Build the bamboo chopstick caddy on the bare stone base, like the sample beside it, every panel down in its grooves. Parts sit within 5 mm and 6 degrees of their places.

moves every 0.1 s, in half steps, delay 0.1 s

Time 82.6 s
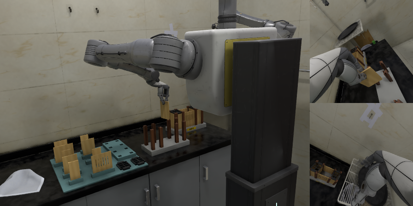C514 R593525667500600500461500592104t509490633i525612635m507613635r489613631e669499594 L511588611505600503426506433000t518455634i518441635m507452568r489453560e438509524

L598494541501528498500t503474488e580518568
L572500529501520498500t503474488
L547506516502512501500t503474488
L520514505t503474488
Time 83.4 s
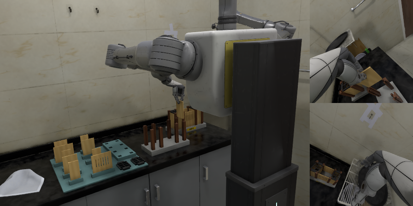C514 R592525667500600500461500592104t509490633i525612635m507613635r489613631e669500594 L531591620506600503415507448000t518455634i518441635m507452568r489453560e457515540

Lt503474488
L499498496502500501500t503474488
L498504495501500503500t503474488
L496510494501502504500t503474488
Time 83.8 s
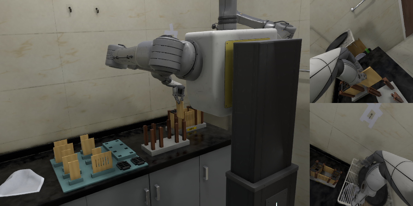C514 R593525667500600500461500592104t509490633i525612635m507613635r489613631e669500594 L532592620506600504415507448000t518455634i518441635m507452568r489453560e457515540

L498512495t503474488
L499514497t503474488
L499516497t503474488
L499518496t503474488
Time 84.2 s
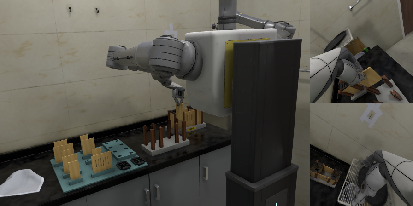C514 R593525667500600500461500592104t509490633i525612635m507613635r489613631e669500594 L531595620504600503414505449000t518455634i518441635m507452568r489453560e457516540

L499512496t503474488
Lt503474488
Lt503474488
Lt503474488
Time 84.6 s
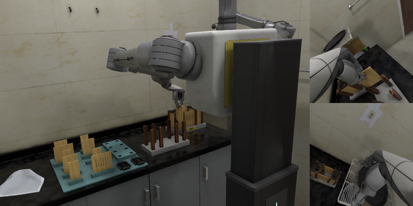C514 R592525667500600500461500592104t509490633i525612635m507613635r489613631e669500594 L531597620504600503414505449000t518455634i518441635m507452568r489453560e458518540

Lt503474488
Lt503474488
L499512496t503474488e512508508
L499540496t503474488
L501570496500498500500t503474488
L501594496t503474488
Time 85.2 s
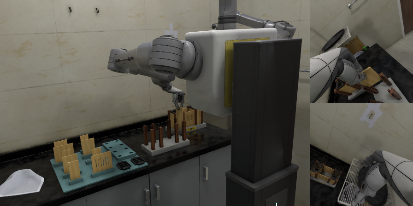C514 R593525667500600500461500592104t509490633i525612635m507613635r489613631e669500594 L531606620504600503414505449000t518455634i518441635m507452568r489453560e459523541

L499594496t503474488e528570504
L499578496t503474489e525558500
L499552496t503474489e521542501
L499528496t503474488
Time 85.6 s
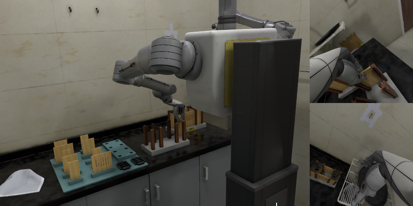C514 R592525667500600500461500592104t509490633i525612635m507613635r489613631e669500594 L531622620504600503414505448000t518455634i518441635m507452568r489453560e463533541

L499512496t503474488
Lt503474488
Lt502475488
Lt502475488
Lt502475488
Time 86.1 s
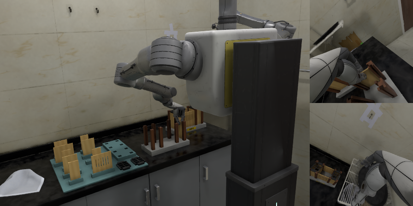C514 R592525667500600500461500592104t509490633i525612635m507613635r489613631e669500594 L531625620504600503414505449000t518455634i518441635m507452568r489453560e464536540

Lt501487495i502514494
L501500496t500500501i500500501
Lt500501500i500499500
L499498497
Lt500500499i500500499
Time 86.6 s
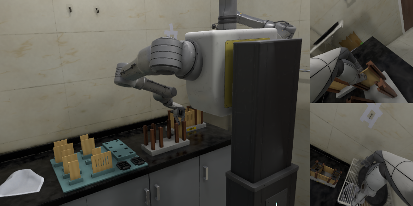C514 R592525667500600500461500592104t509490633i525612635m507613635r489613631e669500594 L531625620504600503414505449000t517457634i517439635m507452568r489453560e464536540

Lt500500499i500499500
L499494496t499504500i499495500m500500501r500500501
L499490496t499508500i499493500m500500502r500502505
L499480496i499495500m500501507r500501505
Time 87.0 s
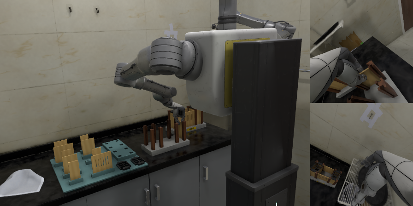C514 R592525667500600500461500592104t509490633i525612635m507613635r489613631e669500594 L531624620504600503414505448000t517460634i517436635m507452568r489453561e464536540

L501462496t500503500i500499500m500501505r500501506
L494450492500498500500m500501507r500501505
L481448483500494500500m500500506r500502505
L452460468500488500500e450454478
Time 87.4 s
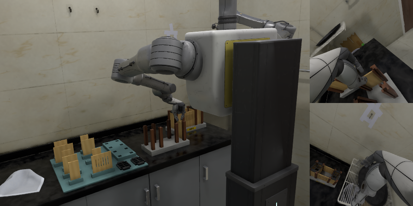C514 R593525667500600500461500592104t509490633i525612635m507613635r489613631e669500594 L530617619504600503415505447005t516465634i517434635m507453576r489455569e462531540

L421478447498478499500r500501502e425464455
L401490432498468499500m499500501e405498427
L393498425498462499500
L389500423497458501500m500500501
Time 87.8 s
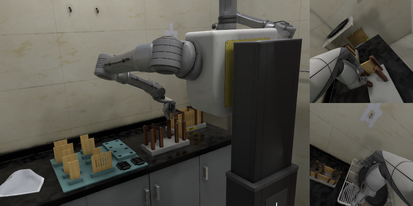C514 R592525667500600500461500592104t509490633i525612635m507613635r489613631e669500594 L513612608503600504426505433005t516464634i517434635m507453580r489457571e446525530

L389502423497454501500
L388502425497452501500
L388502425497450501500
L386504426497448501500
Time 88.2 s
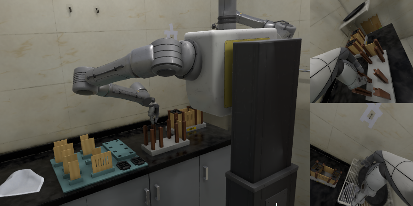C514 R592525667500600500461500592104t509490633i525612635m507613635r489613631e669500594 L490612593501600503452503412005t516464634i517434635m507453580r489457571e428535504

L386506426497446501500e463524388
L384510426497446501500e471516395
L386514426497448501500e478512399
L386516426497448501500e485508404
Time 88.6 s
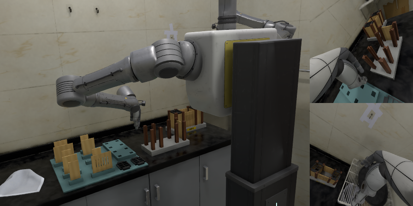C514 R592525667500600500461500592104t509490633i525612635m507613635r489613631e669500594 L466613577500600502489502401005t516464634i517434635m507453580r489457571e419540480

L386516426497450501500e489502409
L386516426497452501500e493498417
L388516427497454501500e495494422
L390516428498458499500e497486429
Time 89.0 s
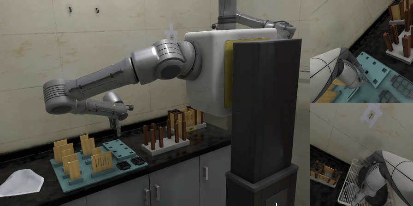C514 R592525667500600500461500592104t509490633i525612635m507613635r489613631e669500594 L442616562500600501525501403005t516464634i517434635m507453580r489457571e417541459

L393516429498464499500e498480438
L408512441499472502500e500484451
L431508455499480502500e500486468
L457504470499488502500
